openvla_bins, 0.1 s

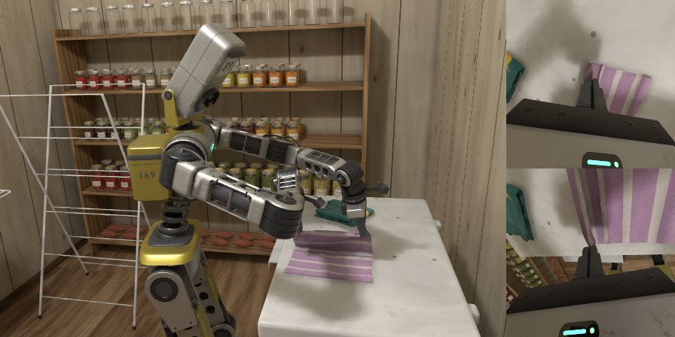R 144 188 1373, 20 75 62, -22 66 -72, 2. L 332 191 1317, 29 85 45, -24 52 -82, 3. Base. Camera 1535, -4 -95 -30

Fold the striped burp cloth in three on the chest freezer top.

128 128 127 129 128 127 9 128 128 128 128 128 128 10 128 128 128
